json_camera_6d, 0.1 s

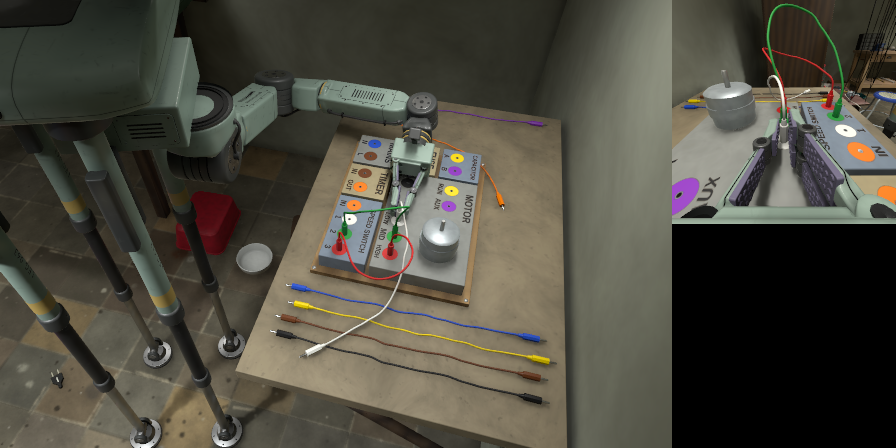R 130 -38 1049, -25 85 -46, -97 -19 18, 11. Base. Camera 845, 0 -65 -76
{"arm": {"position": [0.130, -0.038, 1.049], "rotation": [-0.065, -0.493, -0.868, -0.965, -0.190, 0.180], "gripper": 0.011}, "base": [0.000, 0.000, 0.000]}

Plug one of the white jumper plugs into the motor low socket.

{"arm": {"position": [0.131, -0.032, 1.055], "rotation": [-0.068, -0.477, -0.876, -0.965, -0.190, 0.179], "gripper": 0.000}, "base": [0.000, 0.000, 0.000]}
